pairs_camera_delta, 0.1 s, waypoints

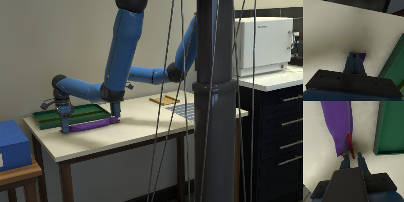R -180 68 1823, 4 97 26, -56 -19 80, 27. L -399 134 1675, 3 97 26, -48 -21 85, 6. Base. Camera 568, -4 -96 -26

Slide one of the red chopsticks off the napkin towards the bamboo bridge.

R: position x=+0 y=+11 z=+5 rotation rx=+0.0 ry=-0.3 rz=+0.3 | L: position x=-1 y=+0 z=+0 rotation rx=-0.1 ry=-0.5 rz=-0.2 grip=-1 | base forward=+0 left=+0 turn_left=+0.0
